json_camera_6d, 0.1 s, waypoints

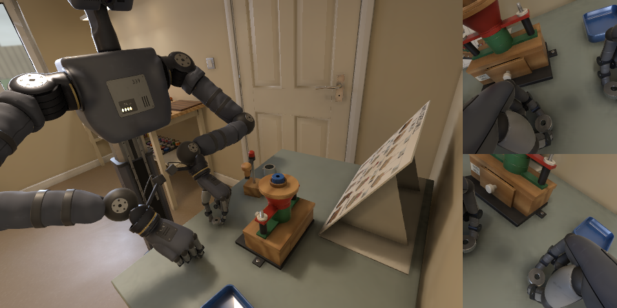R -100 256 580, 24 74 62, 89 9 -45, 11, tips 15 29 124, 16 65 125, 6 45 62, -10 43 56, -22 41 51. L -45 198 678, 1 98 22, -89 -9 45, 12, tips 16 -28 124, 16 -65 126, 7 -45 62, -10 -43 55, -22 -42 51. Camera 483, -13 -89 -43
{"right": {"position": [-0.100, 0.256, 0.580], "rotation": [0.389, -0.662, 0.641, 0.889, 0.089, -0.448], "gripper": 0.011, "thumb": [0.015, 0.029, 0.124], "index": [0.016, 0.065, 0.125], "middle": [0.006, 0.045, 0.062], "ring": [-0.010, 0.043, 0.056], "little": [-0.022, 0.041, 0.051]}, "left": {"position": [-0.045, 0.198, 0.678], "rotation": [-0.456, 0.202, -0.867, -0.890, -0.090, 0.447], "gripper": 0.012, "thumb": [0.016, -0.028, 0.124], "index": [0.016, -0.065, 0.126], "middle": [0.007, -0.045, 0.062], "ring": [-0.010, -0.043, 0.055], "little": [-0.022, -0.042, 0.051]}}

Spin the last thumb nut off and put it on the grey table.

{"right": {"position": [-0.101, 0.256, 0.580], "rotation": [0.400, -0.662, 0.633, 0.883, 0.095, -0.459], "gripper": 0.012, "thumb": [0.015, 0.027, 0.124], "index": [0.016, 0.066, 0.125], "middle": [0.006, 0.045, 0.063], "ring": [-0.010, 0.043, 0.055], "little": [-0.021, 0.041, 0.051]}, "left": {"position": [-0.045, 0.198, 0.678], "rotation": [-0.456, 0.202, -0.867, -0.890, -0.090, 0.447], "gripper": 0.013, "thumb": [0.016, -0.026, 0.124], "index": [0.015, -0.066, 0.126], "middle": [0.007, -0.045, 0.062], "ring": [-0.010, -0.044, 0.055], "little": [-0.022, -0.042, 0.051]}}
